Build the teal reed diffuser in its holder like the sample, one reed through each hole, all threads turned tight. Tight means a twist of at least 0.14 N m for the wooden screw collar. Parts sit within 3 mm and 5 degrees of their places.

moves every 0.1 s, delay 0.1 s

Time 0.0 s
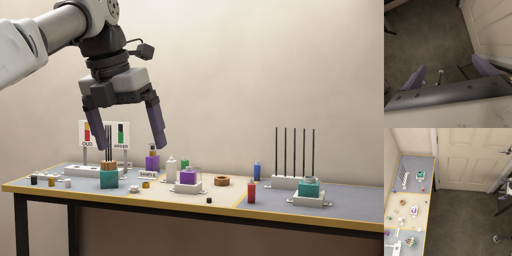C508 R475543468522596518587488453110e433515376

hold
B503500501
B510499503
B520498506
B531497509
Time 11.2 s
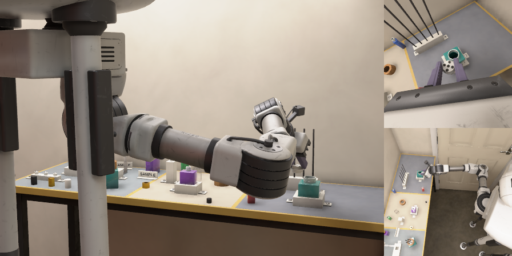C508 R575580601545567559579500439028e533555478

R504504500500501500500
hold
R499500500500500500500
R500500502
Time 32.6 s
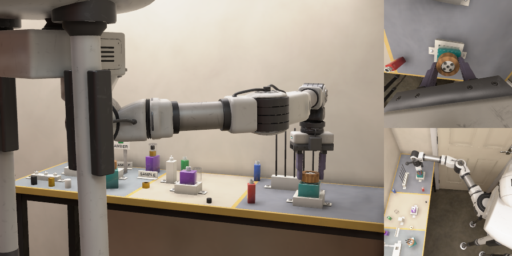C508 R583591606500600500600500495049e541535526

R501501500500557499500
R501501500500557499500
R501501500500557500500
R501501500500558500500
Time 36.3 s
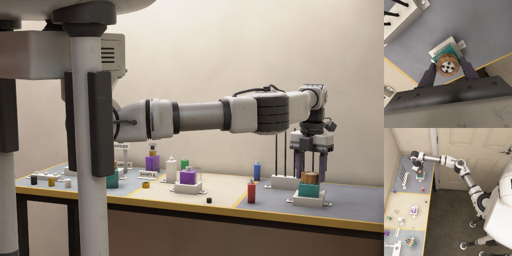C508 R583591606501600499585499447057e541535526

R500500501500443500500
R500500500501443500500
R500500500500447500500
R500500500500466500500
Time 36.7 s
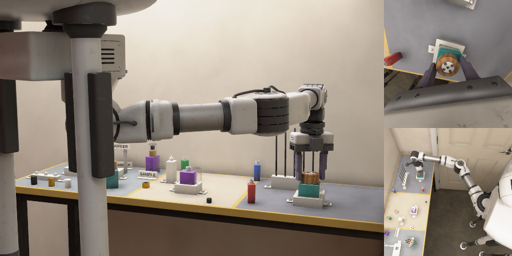C508 R583591606500600500596500527057e541535526

R500500500500486500500
hold
R500500500
R500500501500501500485
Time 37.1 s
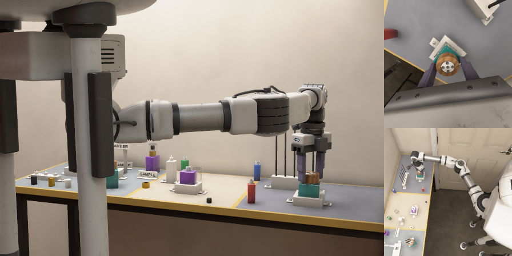C508 R583591606501600500583500555057e541535526

hold
R500500500
hold
hold
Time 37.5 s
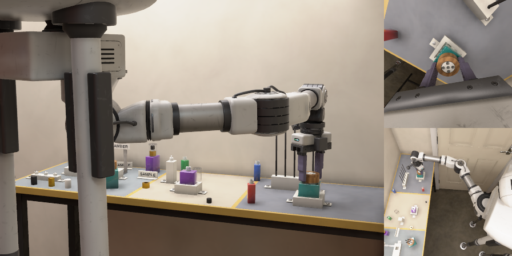C508 R583591606501600500584500555050e541535526

hold
R500500500500503500500
R500500500500521500490
R500500500500541500500
R500500500500551500500
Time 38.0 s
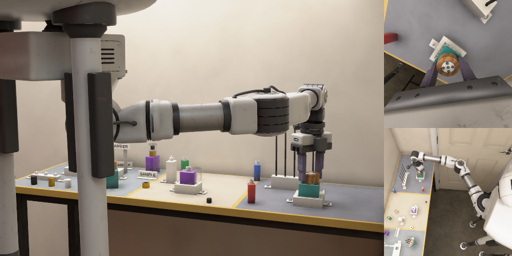C508 R583591606500600500590500544049e541535526

R500500500500553500500
R500500500500553500500
R500500500500553500500e500504499
R500500500500553500500
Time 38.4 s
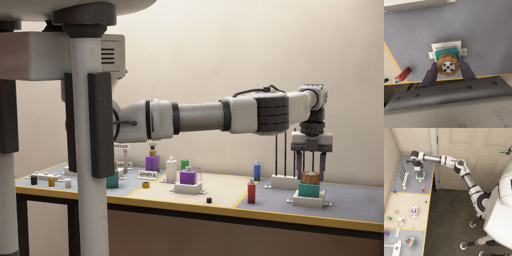C508 R583591606500600500596500471049e541535526

R501501499500553500500
R501501500500553500500
R501501500500553500500
R501501500500553499500
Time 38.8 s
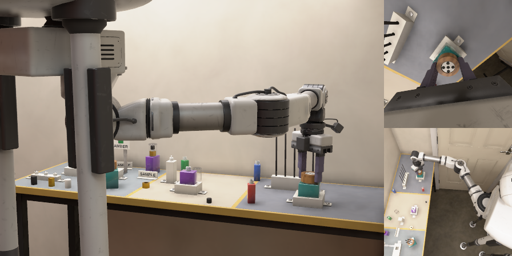C508 R583591606500600500548500412049e541536526

R501501500500553499500
R501500499500553499500
R501500499500553499500
R501500500500553500500
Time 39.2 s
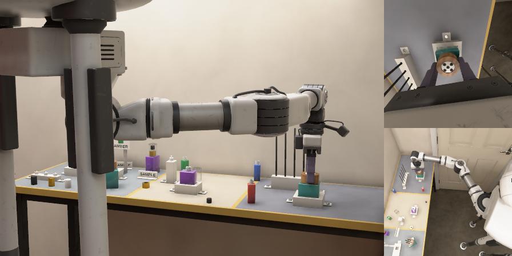C508 R583591606500600500474500404049e541536526

R501500500500551500500
R501500499499543499500
R501500499500532499500
R500500500500519500500
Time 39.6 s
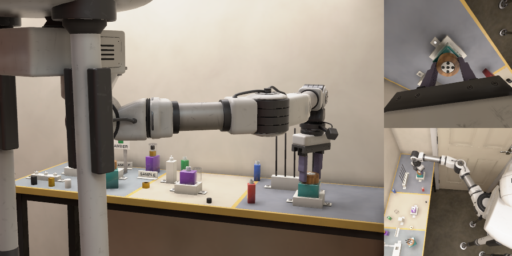C508 R583591606500600500418500443050e541535526

R500500501500508500500
hold
hold
R500500501500500500514
hold
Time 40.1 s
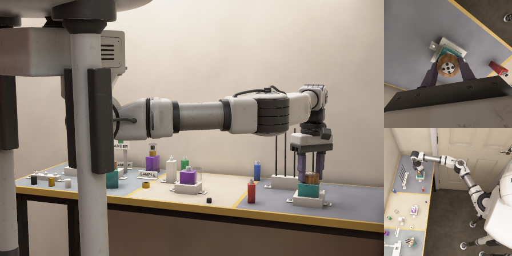C508 R583591606500600499409500458048e541535526

hold
hold
hold
hold
R499493500501498499500
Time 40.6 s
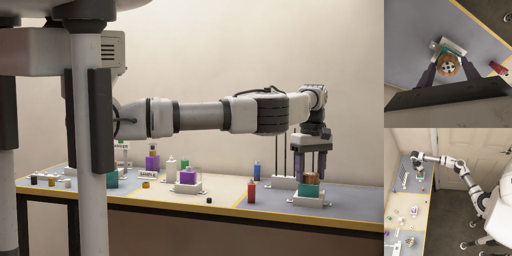C508 R583591606500600499409500458062e541535526

R497479502501496497500
R491471505502489493500
R483475509503480489500
R479482513503474486500
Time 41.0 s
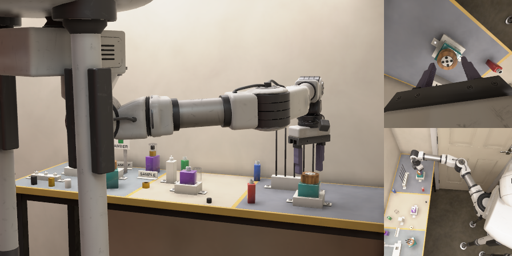C508 R581584607505600501413505451062e541531524

R480484516501473484500
R482484518500473482500
R483484519499473482500
R484484520498474482500
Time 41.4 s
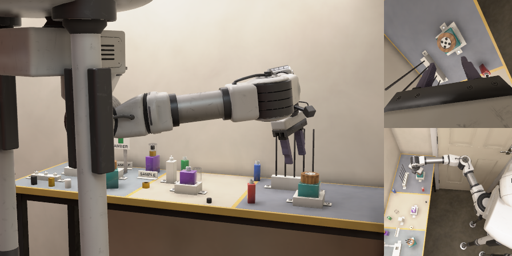C508 R572576615529595511446526420062e541524518

R485484521497474482500
R485484521495475481500
R485483522494476480500
R486482523493477479500
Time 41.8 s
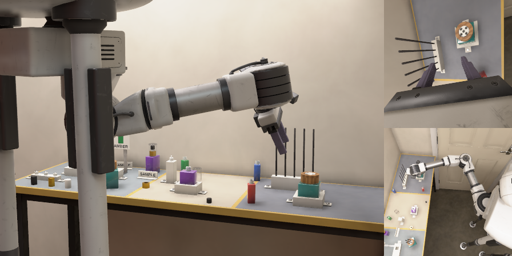C508 R566570622546587519482530406062e540519519

R488483524492478479500
R490483525491479479500
R491483526490480479500
R492484524491483481500e493492518
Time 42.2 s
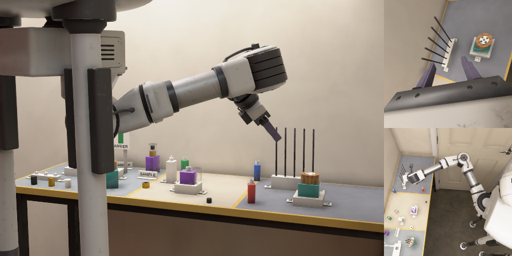C508 R561563632563573528522518404062e537511526

R494488519493487485500e498505514
R498493511495492490500e501509508
R499496505
hold
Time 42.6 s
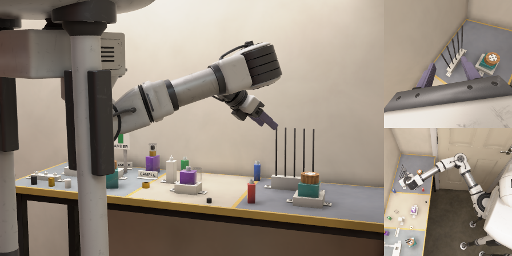C508 R558557640572561534543501409062e536511532

R500500500
hold
R505507505500500499466
R513517513501500498500
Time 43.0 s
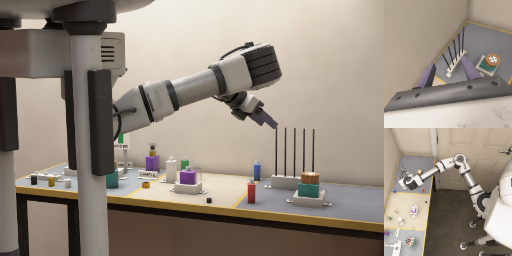C508 R558557641572560534543500410062e536511532

R517523517
R515521515501500499500
R509514508
R503506503
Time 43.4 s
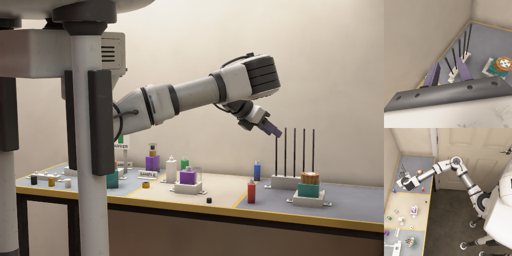C508 R565566647573558535543500410033e536517537

hold
hold
hold
hold
R500500500500500500472
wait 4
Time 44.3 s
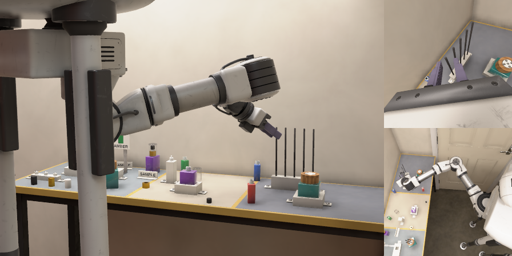C508 R565566647573558535543500410028e536518538

hold
hold
hold
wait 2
R500491500
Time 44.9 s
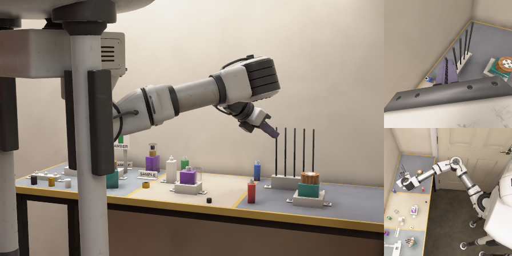C508 R565566647573558535543500410003e536518538

R500481500
R500468499
R500462497500499500500
R505469484500494500500
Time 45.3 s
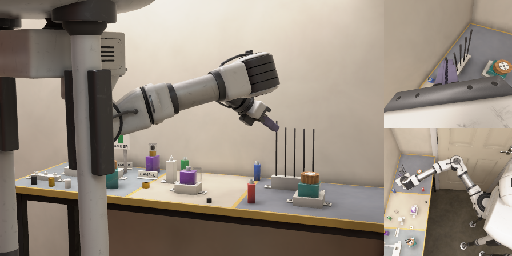C508 R565559647573558535543500410003e535514537

R510482469500489500500
R514488459500486501500
R513488458499485501500e501493436
R512488458499485501500e496493437
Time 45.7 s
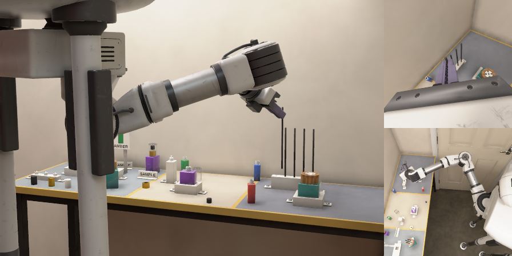C508 R568549636568558544555500416003e537510519

R512489458499486501500
R512489459500486501500
R511490462500487501500
R509491470500489500500
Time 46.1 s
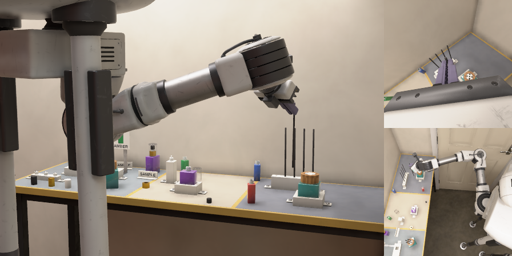C508 R574544618557560557571500430003e535508494

R507494479500492500500
R504497489
R502500496
R500500500499500500500
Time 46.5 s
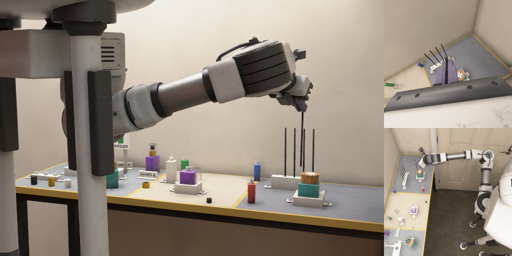C508 R577542609549560563579500438003e532510482

hold
R500500500
R502501500
R510501498
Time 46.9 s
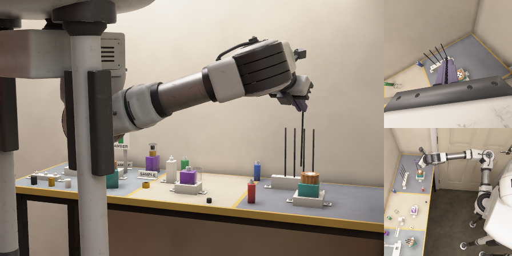C508 R577542609549560563579500438003e532510482

R518501496
R519503496
R516504497
R510505499
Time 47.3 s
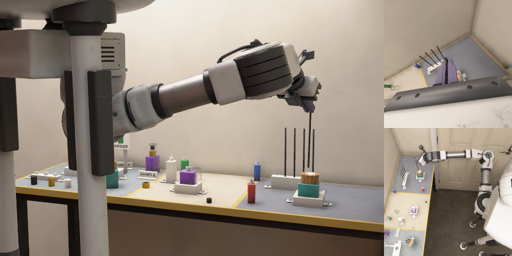C508 R583542607549560563579500438003e532512482

R504506499
R501506500
R500506500
R500506500
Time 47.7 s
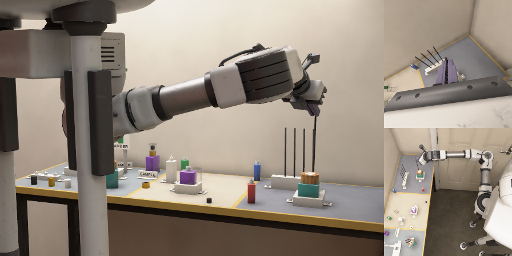C508 R585545607549560563579500438003e533513482

R500505500
R500503500
hold
hold
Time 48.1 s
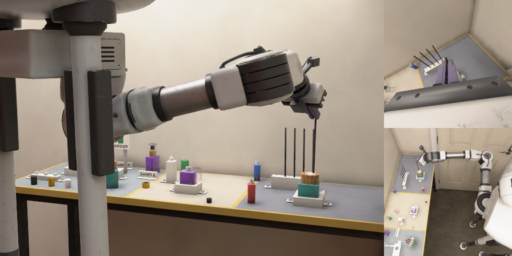C508 R585547607549560563579500438003e533514482

hold
R500512500
R499525500
R499536501e504516500
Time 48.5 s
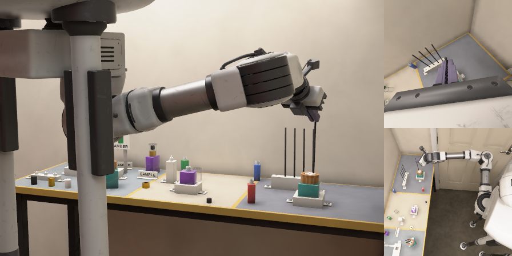C508 R585550607549560563579500438003e533515482

R500539501e504518500
R500531500
R500519500
R500508500
